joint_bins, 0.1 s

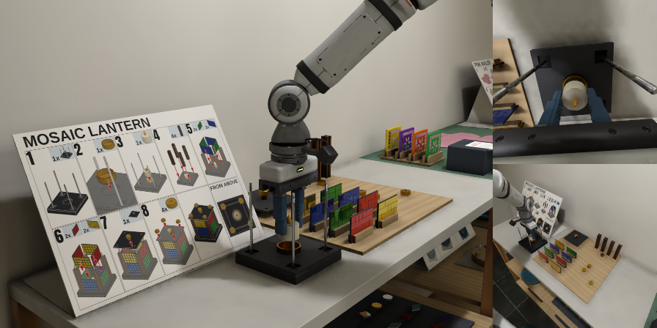R joints -29 44 89 0 46 38, 584 293 72, 0 0 -100, 15 99 0, 36. Torso joints 543. Camera 119 1107 423, 55 -80 -24, -83 -56 -2

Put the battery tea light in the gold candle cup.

128 129 128 128 127 128 57 128
